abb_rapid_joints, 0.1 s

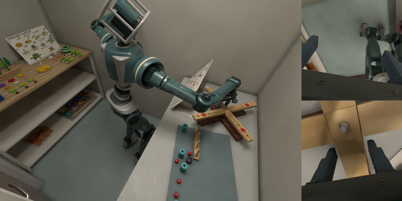R joints 54 66 -54 73 -104 88 116, 472 -508 92, 0 0 -100, -92 39 0, 53. L joints 150 85 -114 125 -65 115 -136, 284 362 351, 1 1 -100, -1 -100 -1, 110. Torso joints 433. Base. Camera -358 -762 865, 43 56 -71, 79 -61 0
T_ROB_R: MoveAbsJ [54.0,66.0,-54.1,73.5,-103.7,88.0,115.9], vmax, fine, tool0;
T_ROB_R: g_MoveTo 53.4;
T_ROB_L: MoveAbsJ [149.8,85.0,-114.5,124.9,-64.9,115.3,-136.0], vmax, fine, tool0;
T_ROB_L: g_MoveTo 110.0;
Set_torso [432.5];
Set_base [0.0,0.0,0.0];

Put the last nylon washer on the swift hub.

T_ROB_R: MoveAbsJ [55.2,66.7,-53.7,74.6,-103.5,89.9,116.4], vmax, fine, tool0;
T_ROB_L: MoveAbsJ [149.8,85.1,-114.5,124.9,-64.9,115.4,-136.1], vmax, fine, tool0;
Set_base [0.0,0.1,0.0];
